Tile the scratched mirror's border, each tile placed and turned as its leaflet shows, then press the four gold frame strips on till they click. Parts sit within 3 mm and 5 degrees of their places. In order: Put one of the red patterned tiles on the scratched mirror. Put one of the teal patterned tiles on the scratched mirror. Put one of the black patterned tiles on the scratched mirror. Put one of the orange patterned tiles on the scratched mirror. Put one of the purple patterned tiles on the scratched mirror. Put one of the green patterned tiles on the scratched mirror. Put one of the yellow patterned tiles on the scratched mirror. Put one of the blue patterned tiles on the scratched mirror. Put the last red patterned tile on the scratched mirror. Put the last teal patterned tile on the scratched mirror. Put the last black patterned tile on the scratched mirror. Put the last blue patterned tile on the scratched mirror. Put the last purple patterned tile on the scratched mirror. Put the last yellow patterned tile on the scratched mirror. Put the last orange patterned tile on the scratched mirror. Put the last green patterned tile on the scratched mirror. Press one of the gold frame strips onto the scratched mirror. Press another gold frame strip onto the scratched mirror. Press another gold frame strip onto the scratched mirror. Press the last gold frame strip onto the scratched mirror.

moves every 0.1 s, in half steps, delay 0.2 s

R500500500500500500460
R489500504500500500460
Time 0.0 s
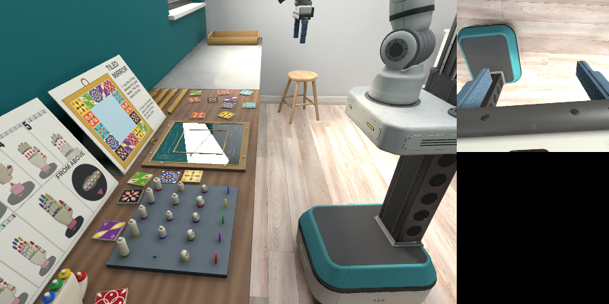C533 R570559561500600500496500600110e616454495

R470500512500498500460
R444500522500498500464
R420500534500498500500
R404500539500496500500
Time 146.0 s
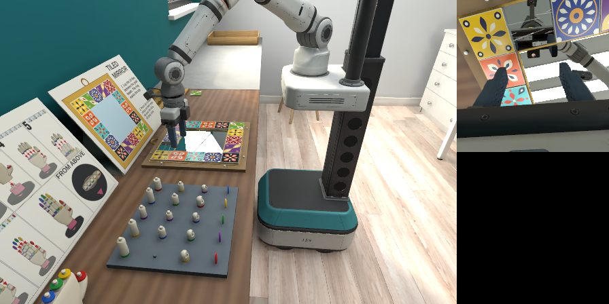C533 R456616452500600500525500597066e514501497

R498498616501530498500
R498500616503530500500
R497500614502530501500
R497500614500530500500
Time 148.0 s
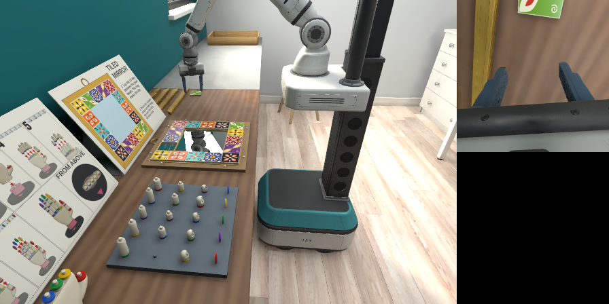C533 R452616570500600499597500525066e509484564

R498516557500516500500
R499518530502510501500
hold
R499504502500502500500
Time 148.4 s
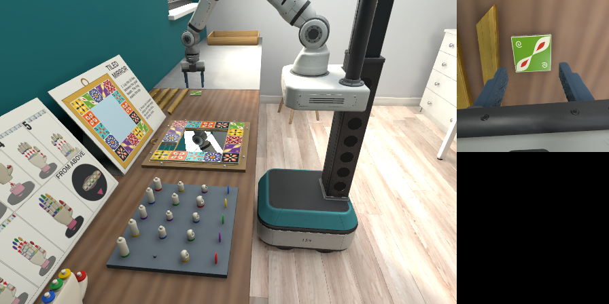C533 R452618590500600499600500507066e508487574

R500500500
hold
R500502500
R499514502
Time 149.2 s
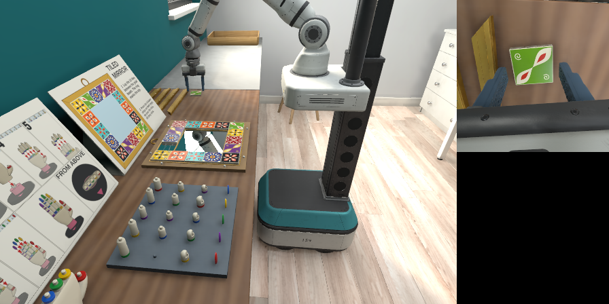C533 R452623592500600500600500504066e506491576

R500510500500500500482
R500504500
R500502500
hold
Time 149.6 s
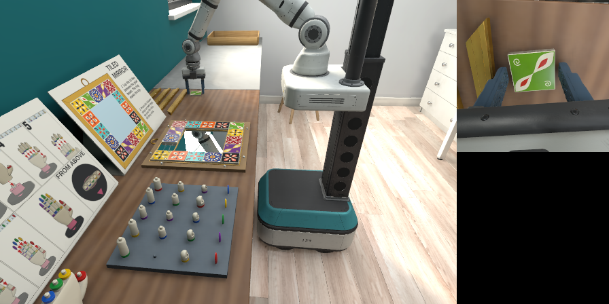C533 R452627592500600500600500504060e504493576

hold
R500500500502500501492
hold
hold
R501480498
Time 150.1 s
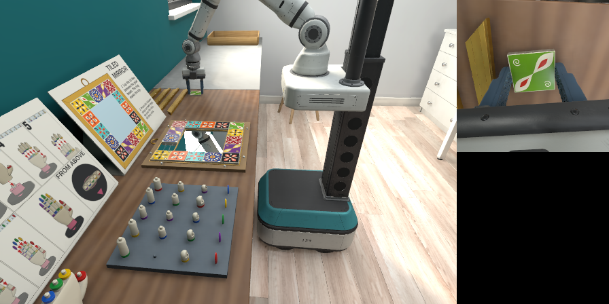C533 R451627592500600500600500504055e504494576

R502460491500502500500
R500446462
R495448428500502500500
R492466403500502500500
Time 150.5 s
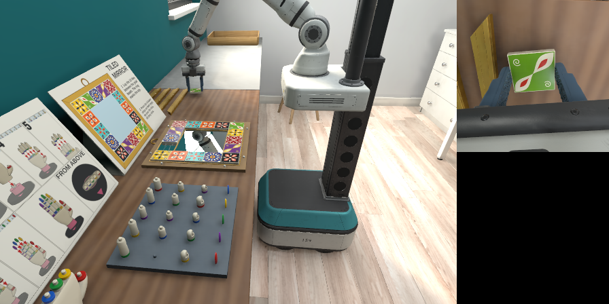C533 R452622591500600500600500504055e506491575

R494486391498504499500
R493498385
R494500384500502500500
R493500385500502500500
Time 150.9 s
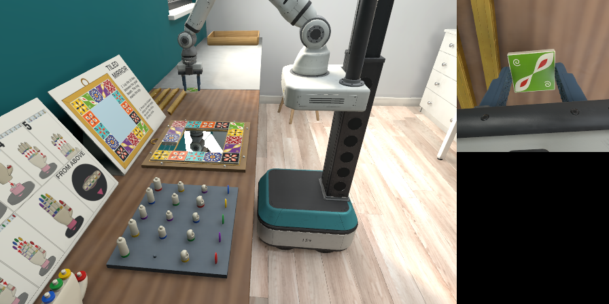C533 R450616573500600500600500502055e508485564

R493498385500504500500
R493500385
R493500385499502502500
R495500387497502500500
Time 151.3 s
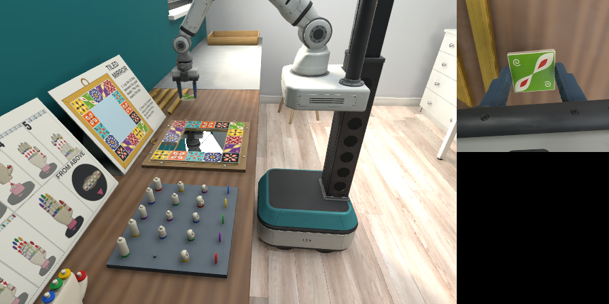C533 R449616549500600501600500500055e507485550

R493498385498504499500
R493498385500504500500
R493500385
R495500387499502502500
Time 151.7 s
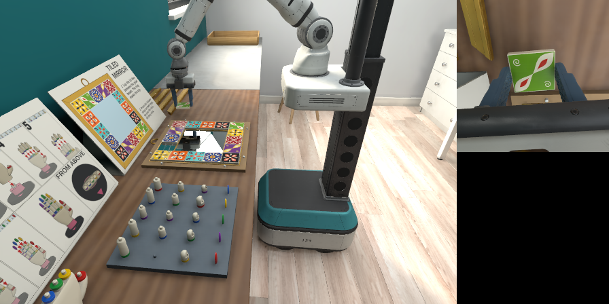C533 R447616522500600500600500497055e507486536

R493500385
R493500385500504500500
R493500385
R493500385498502499500
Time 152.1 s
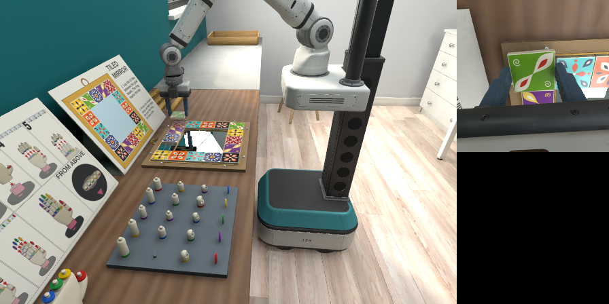C533 R446616498500600501600500496055e507490523

R493498385497502500500
R493500385499504502500
R493502388
R494510401500502500500
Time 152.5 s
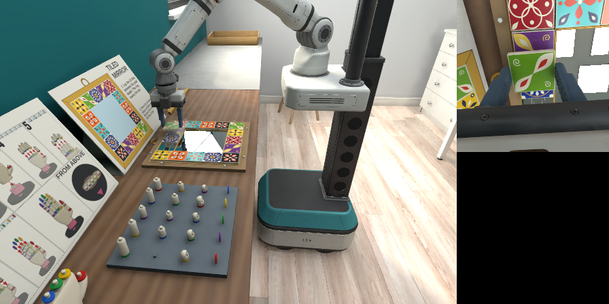C533 R445616474500600500600500493055e507498511

R494516419
R497520449499502502500
R498520476
hold
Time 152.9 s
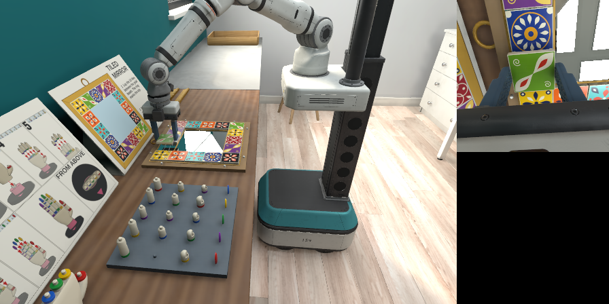C533 R444618456500600501600500492055e507508500

hold
hold
hold
hold
R500504500
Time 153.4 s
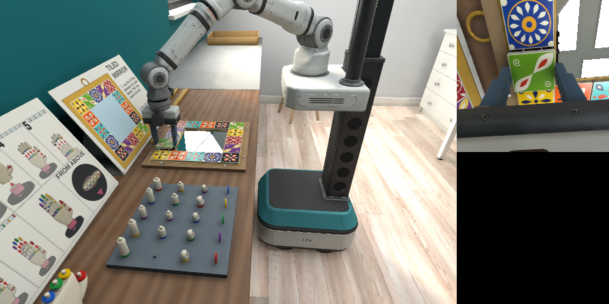C533 R443621453499600500600501491055e507511498

R501508498
R501512498
R500514500
R500512500
R500508500
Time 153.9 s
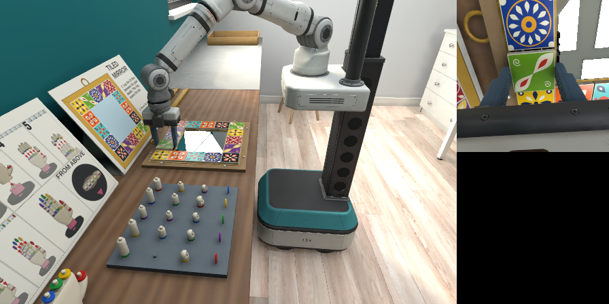C533 R444622453500600500600501491055e507512497

hold
hold
R502502501500500500511
hold
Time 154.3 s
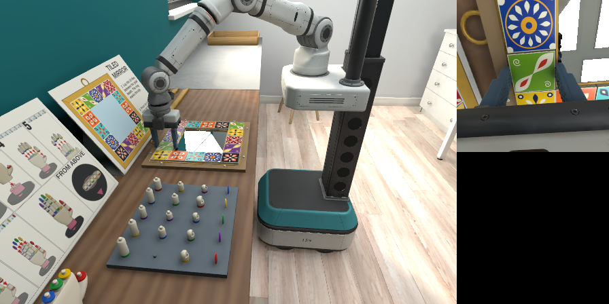C533 R443624453500600500600500491055e506513497

hold
hold
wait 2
R499478502
R499460512500500500470
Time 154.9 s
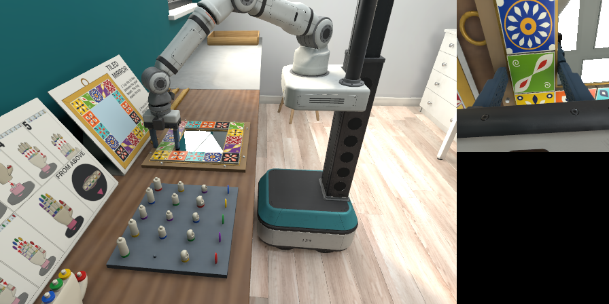C533 R444624453500600500600500491066e506513497

R497456549
R496470586
R493484609
R496494616
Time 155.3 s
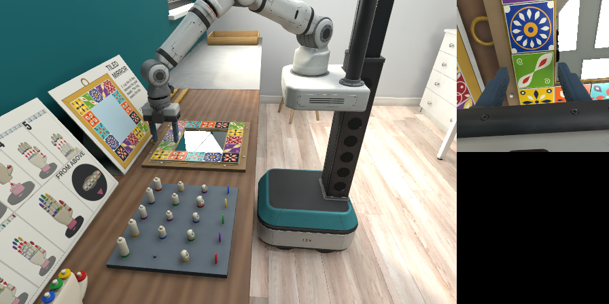C533 R443618457499600500600501491058e507508500

R496498616
R494498615
R493498616
R493500616
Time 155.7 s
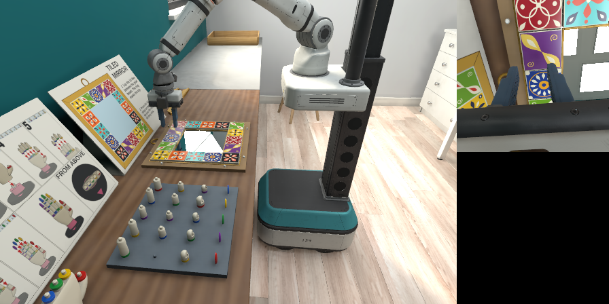C533 R442616480499600500600501491036e506498513

R488500615
R486500616
R481498615
R477498614
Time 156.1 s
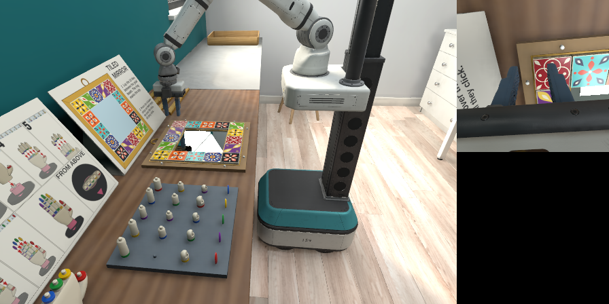C533 R440616505499600500600501491036e504493526

R471500612
R468502612
R465500610
R461498609500500500500
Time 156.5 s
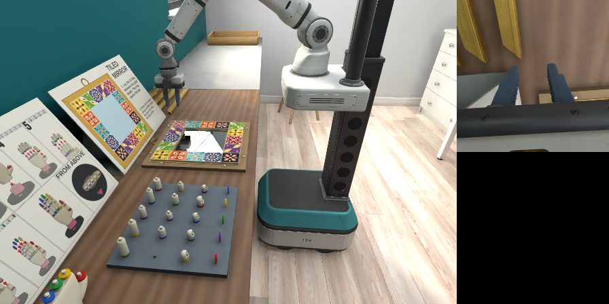C533 R435616529499600500600501491036e501493539

R458500609
R458500609
R456500608
R457500606
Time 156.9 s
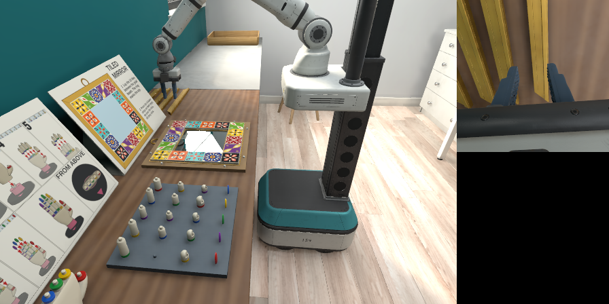C533 R427616552500600500600500491036e498497552

R458500609
R459500608
R461500599
R466502583
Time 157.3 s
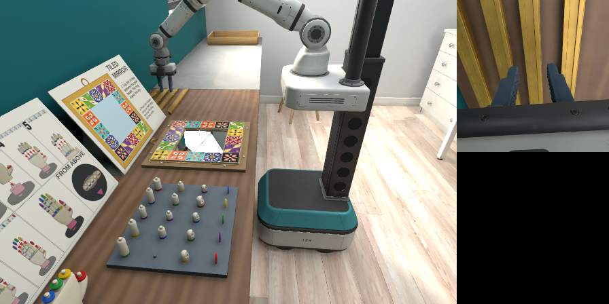C533 R419616572500600500600500491036e494505564

R477502558
R487502536
R495500516
R498500506
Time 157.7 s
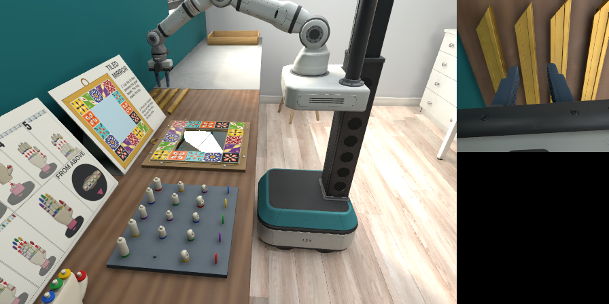C533 R411617592500600500600500491036e492515573

hold
hold
R498500480
R496498459
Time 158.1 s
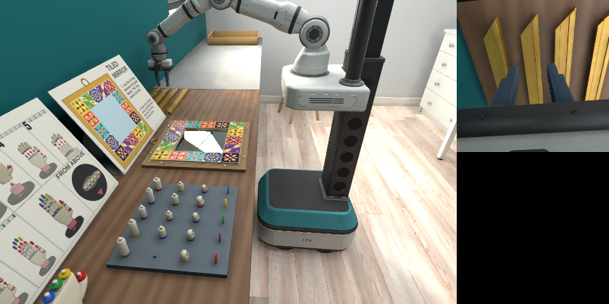C533 R411617594500600500600500491036e492517574

R494498442
R493500434
R492502425
R494506424
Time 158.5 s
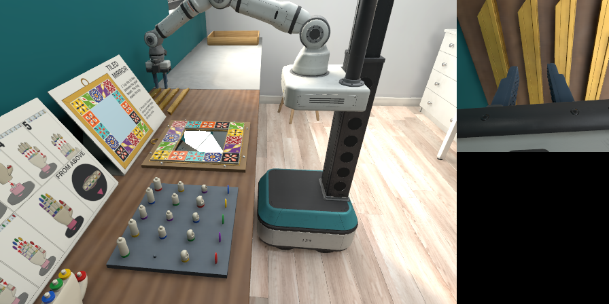C533 R410617587500600500600500491036e491516571

R495518438
R498532458
R499536479
R501532493
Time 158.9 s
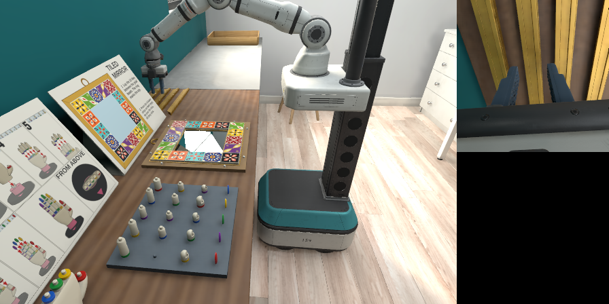C533 R408619573500600500600500491036e490516563

R500520500
R500510500500500500478
hold
R502502501
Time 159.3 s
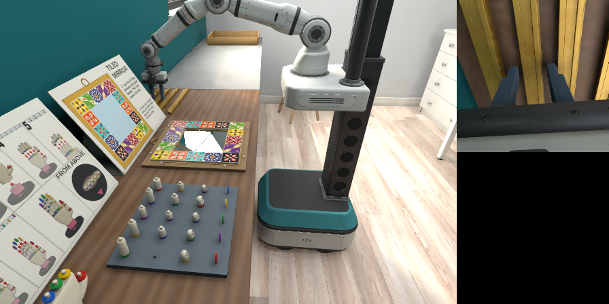C533 R408625570500600500600500491036e488519561

hold
hold
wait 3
R500482500500498500500
R503460500500494500500
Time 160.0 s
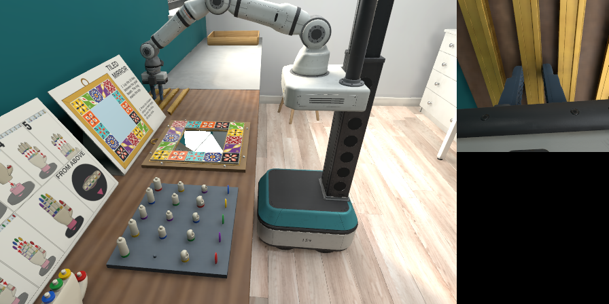C533 R408625570500600500600500491024e488520562

R520440498500482500500
R541438496500470500500
R563456488500462500500
R578480478500462497500
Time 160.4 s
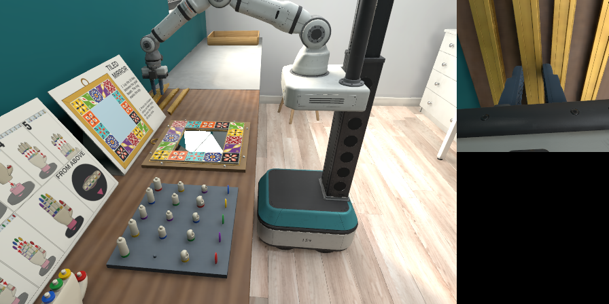C533 R411617570500600500600500500024e490514561

R582496460500462497500
R575498447500460500500
R568498436500460500500
R566498432498462499500
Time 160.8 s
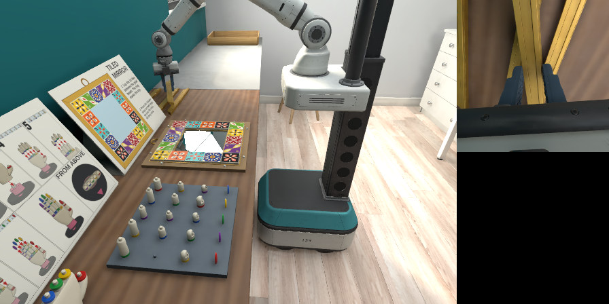C533 R426613564500600500596500528024e498498559

R563500430498462499500
R560498430498462499500
R558498429501460498500
R558498429501460498500
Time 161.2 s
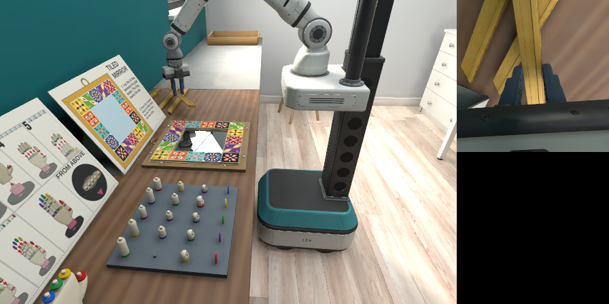C533 R440613550500600500584500554024e504488551

R559500427500462500500
R561500428498462499500
R558498429498462499500
R558498429498462499500
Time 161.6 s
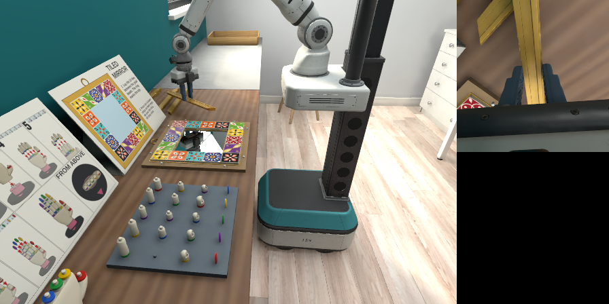C533 R452613534500600501566500575024e509483543

R557498428500460500500
R558500429500460500500
R557500428498462499500
R555504429498462499500
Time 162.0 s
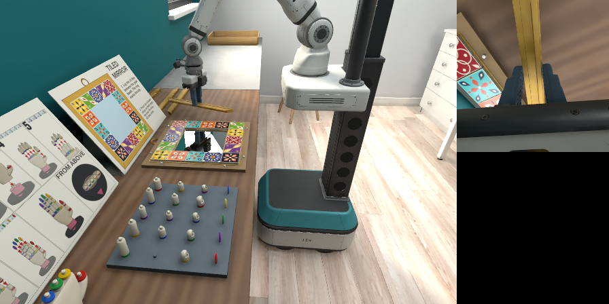C533 R464613519500600501541500591024e515478534

R546514437498466499500
R537522450500470500500
R522524472500480500500
R509520489500488500500
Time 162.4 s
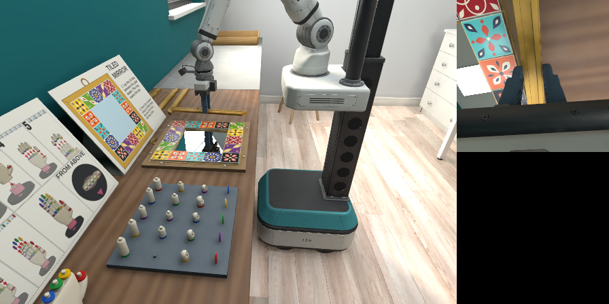C533 R474614507500600500519500598024e519477525

hold
hold
hold
R500500500
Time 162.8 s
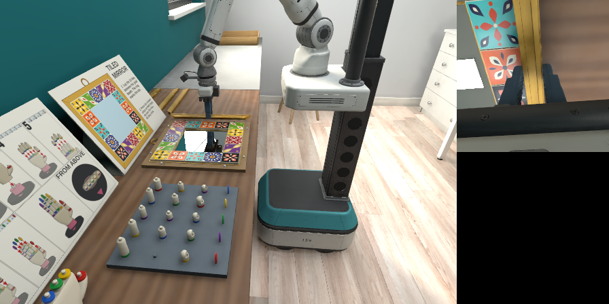C533 R477619503500600500509500600024e518479522

hold
R500502500
R498506499
R500510497
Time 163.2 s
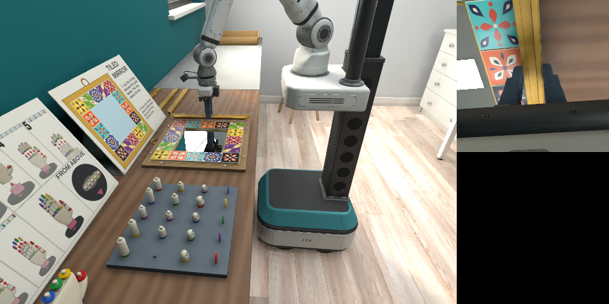C533 R477619503500600500509500600024e518479522

R500510497
R500508500
R500508500
R500510500
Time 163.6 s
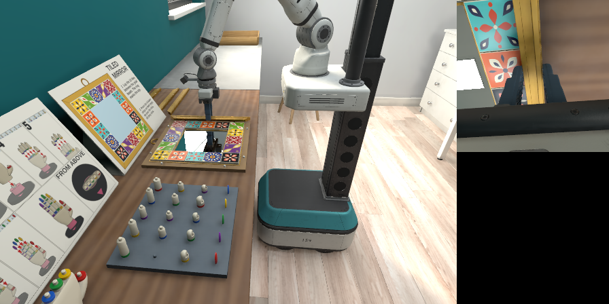C533 R476620502500600500509500600024e517480521

R500512500
R500510500
hold
hold
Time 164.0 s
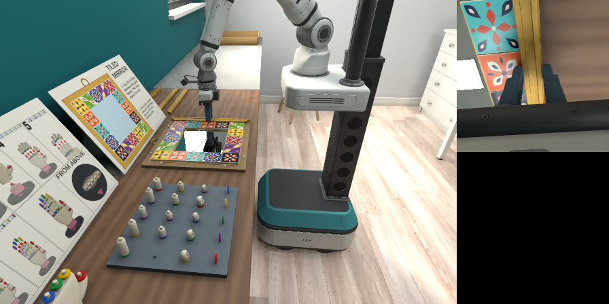C533 R476622502500600500509500600024e516482520

R500512500
R500518500
R500524500
R500530500
R500530500
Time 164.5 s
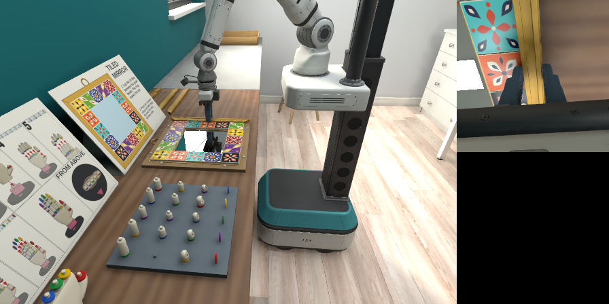C533 R476623502500600500509500600024e516482520

R500534500
hold
hold
R500524500
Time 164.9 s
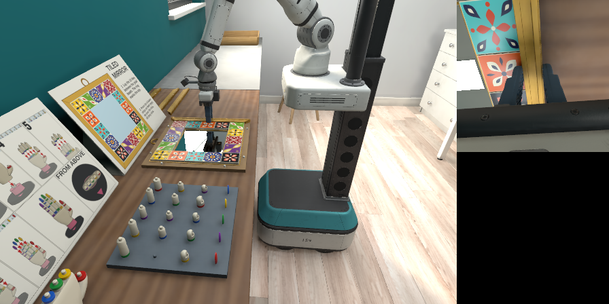C533 R477623502499600500509500600024e515482520

R500514500
R500506500
R500500500
R500496500
R500494500
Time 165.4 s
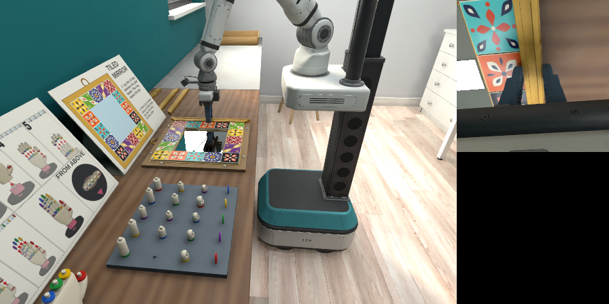C533 R477623502499600500509500600024e516482520

hold
hold
R500496500501500498512
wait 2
R500498500
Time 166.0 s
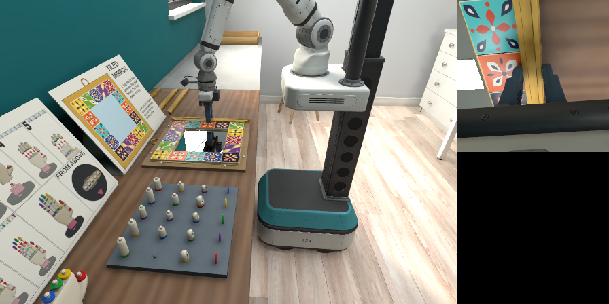C533 R477623502500600500509500600024e516482520

hold
hold
hold
hold
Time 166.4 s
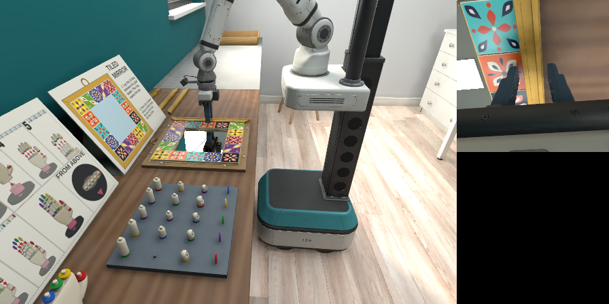C533 R476622502500600500509500600036e516482520

R499482504500502500500
R493466512500508500540
R474464536500520500540
R453478560500530500540
R441490576500536500532
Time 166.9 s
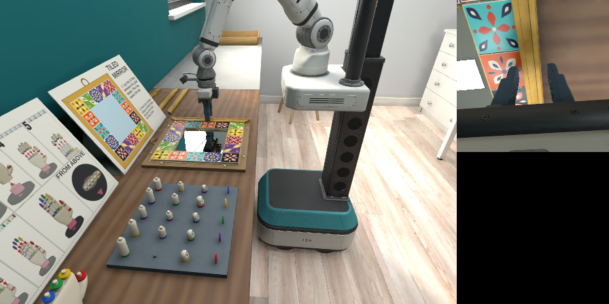C533 R476620503500600500510499600036e517480522

R438496579500538500500
R441500578502538501500
R438502579502538501500
R438500579500540500500
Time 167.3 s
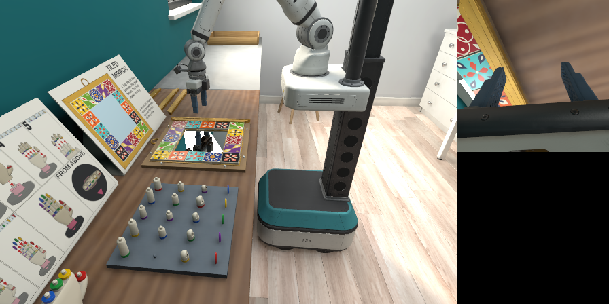C533 R465616518501600500535500594076e514480532

R437500580500540500500
R440500580502538501500
R440500580502538501500
R440500580502538501500
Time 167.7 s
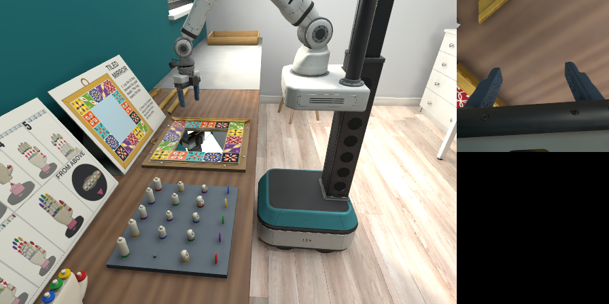C533 R452616534501600500560500580081e508484542

R437500580502538501500
R438500579500538500500
R438500579500538500500
R440500580502538501500
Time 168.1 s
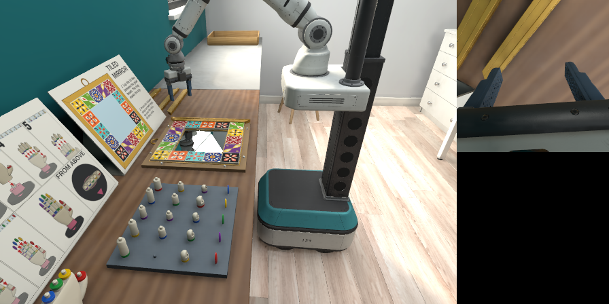C533 R439616551500600500580499561081e503490551

R440500580502538501500
R438500579502538501500
R437500580502538501500
R437500580500538503500
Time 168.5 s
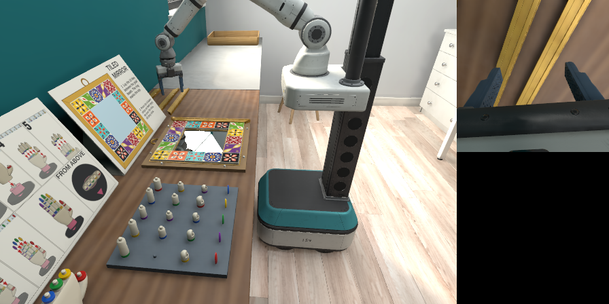C533 R428616566501600500592499539081e497499560

R440500580499538502500
R446500572500536500500
R452502561502530501500
R466502544502522501500
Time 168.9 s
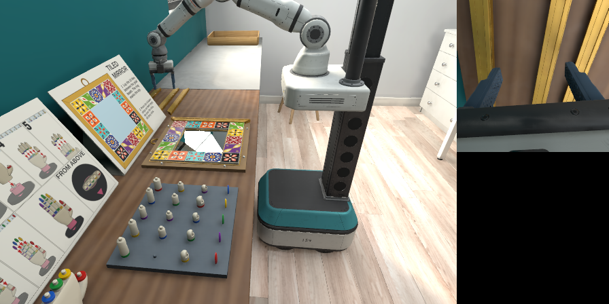C533 R413616585500600500600500509081e492511569

R479502527502514501500
R491502511
hold
hold
